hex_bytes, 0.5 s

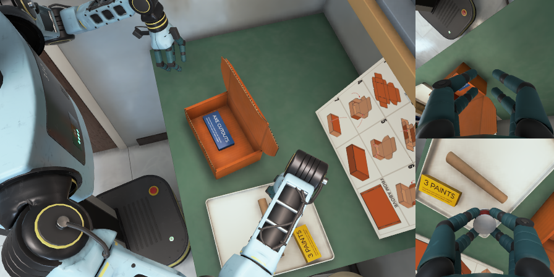R 172 806 203, 1 100 0, -77 1 63, 15, tips 19 -16 130, 19 16 131, -19 15 130, -19 -15 130. L -129 745 612, 22 96 -16, 29 9 95, 24, tips 19 20 131, 19 -20 131, -19 -20 131, -19 20 131. Base. Camera 901, -4 90 43, 100 4 0

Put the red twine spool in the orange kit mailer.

9149427878017E9363FEC7F67D981780084A8268008478248007B881B800800800800800800C7C800800800800800800800800800800800800800800800
